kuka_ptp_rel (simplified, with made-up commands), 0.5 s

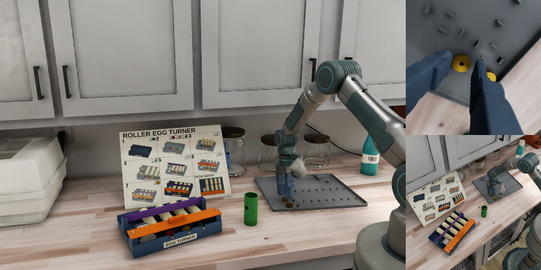R joints 12 50 90 -1 47 -94, 595 -125 40, -13 2 -99, -98 13 13, 31. Torso joints 416. Base. Camera -284 816 648, 83 -50 -26, -52 -85 -2

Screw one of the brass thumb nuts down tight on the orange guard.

PTP_REL {A1 -0.24, A2 1.84, A3 -0.24, A4 -0.44, A5 -1.85, A6 0.60}
